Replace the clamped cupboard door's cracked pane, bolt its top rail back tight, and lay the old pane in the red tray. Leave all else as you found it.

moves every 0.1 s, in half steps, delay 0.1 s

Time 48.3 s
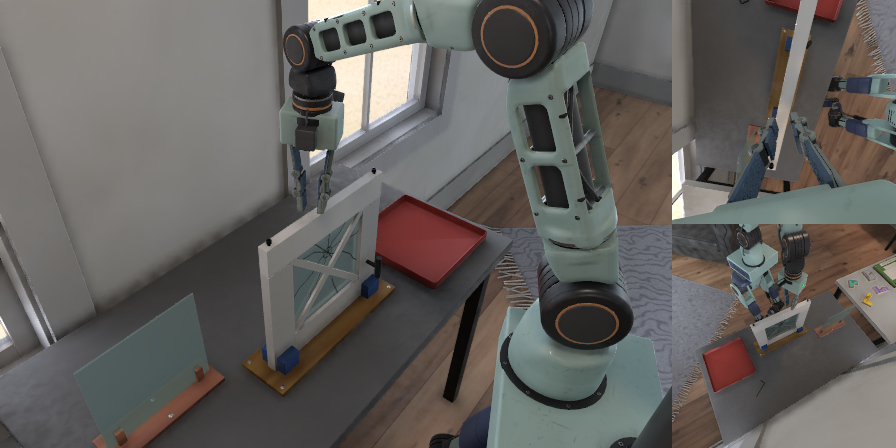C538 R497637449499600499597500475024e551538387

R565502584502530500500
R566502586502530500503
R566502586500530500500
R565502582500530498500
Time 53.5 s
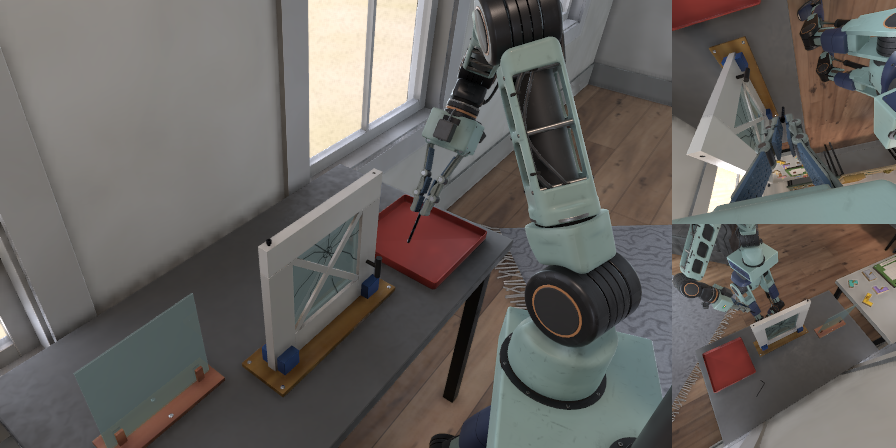C538 R547657464465582455579500438008e558551423

R502606498488500509500
R502606500490500508500
R502606500490500510500
R503606497488502511500
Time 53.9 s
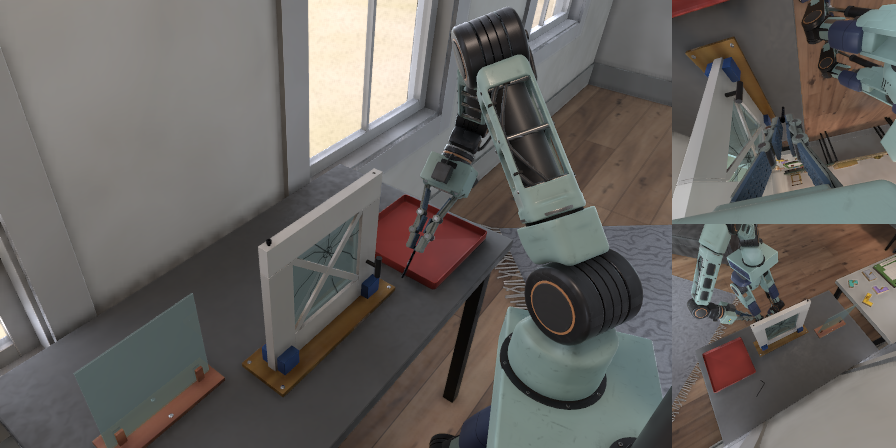C538 R547680463459574447579500439008e557567440

R503604497488502511500
R502602498490500510500
R502592498491500508500
R502582498495500503500e503576532
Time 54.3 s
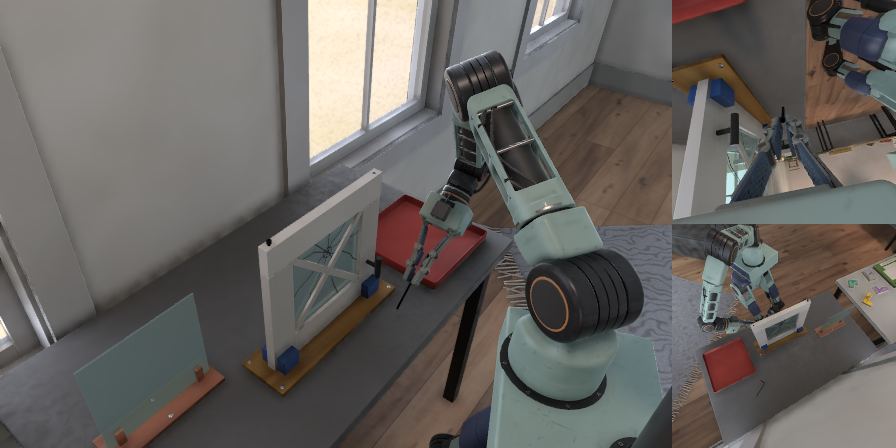C538 R548702463453565440579500438008e561588453

R500566500
R500550502502500500507
R503540505
R506534509500502500508
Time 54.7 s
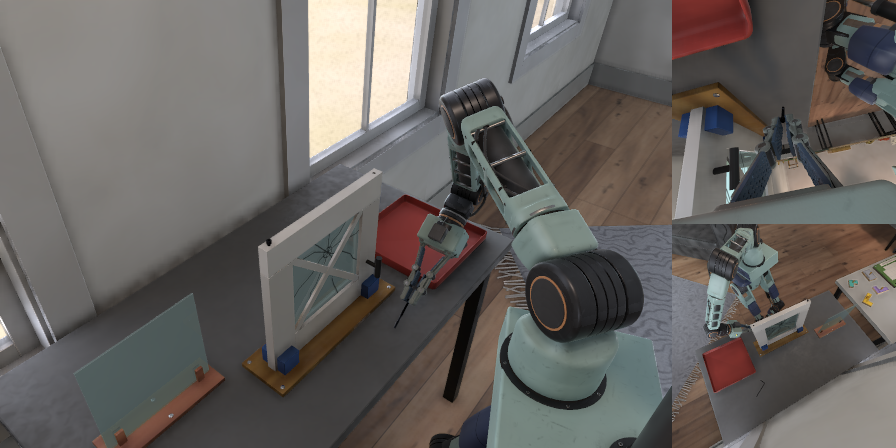C538 R548715463453564440579500438009e561599457

R508530510
R508528510
R508524509
R505520505
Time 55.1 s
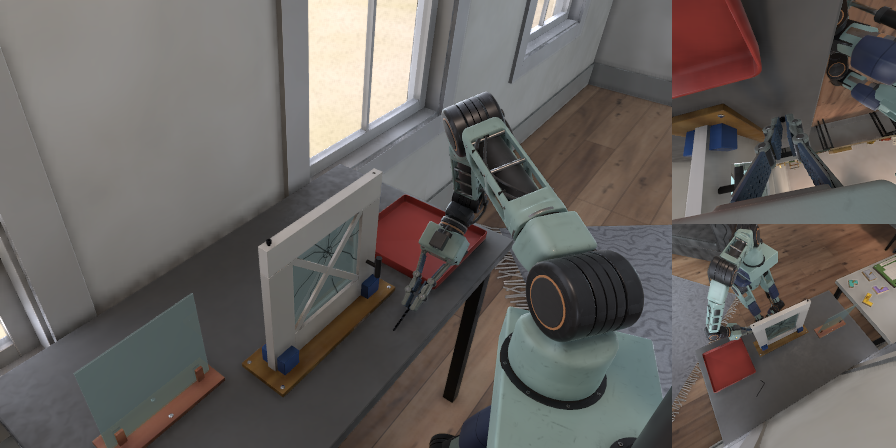C538 R549721465452564440578500438009e564605459

R502512502
hold
hold
hold
R500504502
